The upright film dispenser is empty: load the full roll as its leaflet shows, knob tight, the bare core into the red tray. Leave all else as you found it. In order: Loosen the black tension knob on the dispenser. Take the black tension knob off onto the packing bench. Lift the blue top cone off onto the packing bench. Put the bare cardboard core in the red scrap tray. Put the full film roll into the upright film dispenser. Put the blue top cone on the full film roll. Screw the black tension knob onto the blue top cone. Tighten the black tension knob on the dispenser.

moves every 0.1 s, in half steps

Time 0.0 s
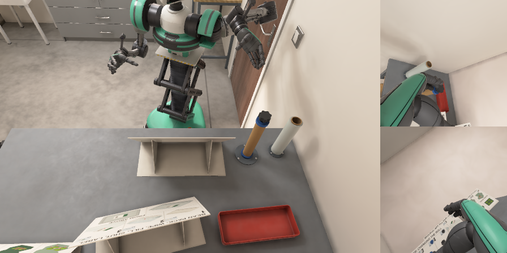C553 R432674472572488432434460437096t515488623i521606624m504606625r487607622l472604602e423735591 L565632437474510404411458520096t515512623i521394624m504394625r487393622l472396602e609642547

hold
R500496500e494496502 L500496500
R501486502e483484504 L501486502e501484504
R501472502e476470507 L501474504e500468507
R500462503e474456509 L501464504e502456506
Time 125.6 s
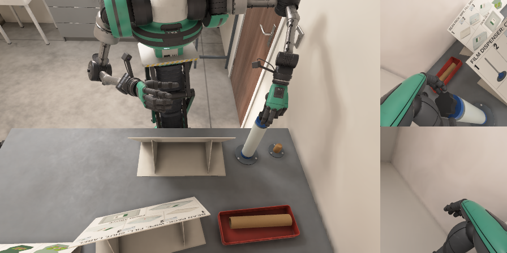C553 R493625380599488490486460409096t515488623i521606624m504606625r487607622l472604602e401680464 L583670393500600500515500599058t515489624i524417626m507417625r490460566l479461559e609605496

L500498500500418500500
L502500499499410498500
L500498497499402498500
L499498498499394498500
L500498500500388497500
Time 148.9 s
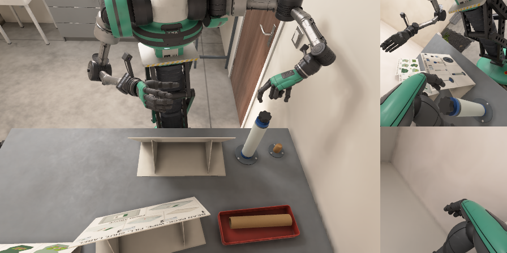C553 R493625380599488490486460409096t515488623i521606624m504606625r487607622l472604602e400679463 L589656404503599484600498504085t515503624i524404625m506404625r490460566l479461560e608607491

L496488525483414510500
L487478516481416511500
L477470506481416511500
L464458494481422511500
L453448482482432513500
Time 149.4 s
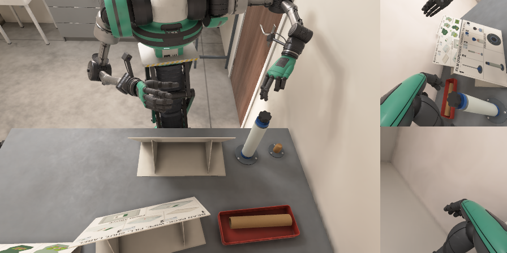C553 R493625380599488490486460409096t515488623i521606624m504606625r487607622l472604602e400679463 L585649406511596473569512571085t515503624i524404625m506404625r490460566l479461560e608613517

L457454481484450512500
L470468485489466508500
L484484492
L495494496498494501500
hold
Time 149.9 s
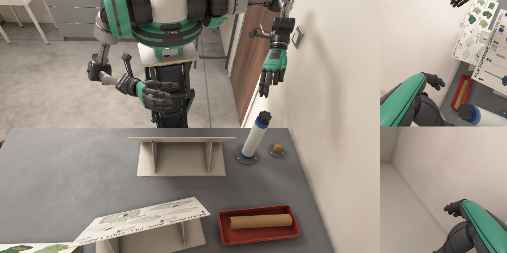C553 R493625380599488490486460409096t515488623i521606624m504606625r487607622l472604602e400679463 L578642403514594468547522586085t515503624i524404625m506404625r490460566l479461560e608612518

hold
hold
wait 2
L500502503
hold
hold
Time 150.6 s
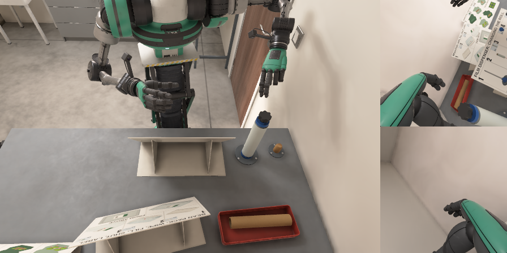C553 R493625380599488490486460409096t515488623i521606624m504606625r487607622l472604602e400679463 L578642403514594468547522586085t515503624i524404625m506404625r490460566l479461560e608613519

hold
hold
hold
hold
hold
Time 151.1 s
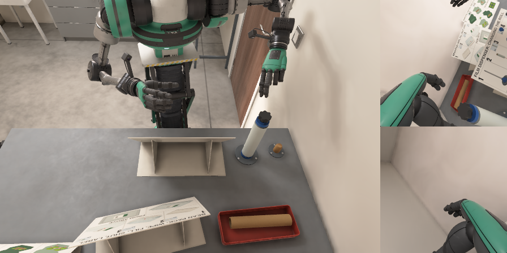C553 R493625380599488490486460409096t515488623i521606624m504606625r487607622l472604602e400679463 L578642403514594468547522586085t515503624i524404625m506404625r490460566l479461560e608613519

hold
hold
hold
hold
hold
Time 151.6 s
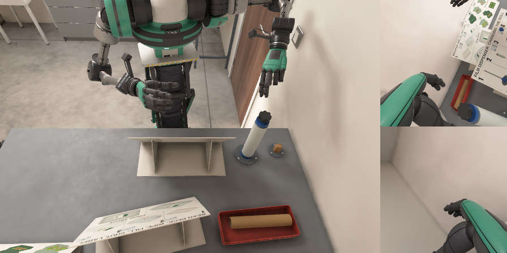C553 R493625380599488490486460409096t515488623i521606624m504606625r487607622l472604602e400679463 L578642403514594468547522586085t515503624i524404625m506404625r490460566l479461560e608613519

done
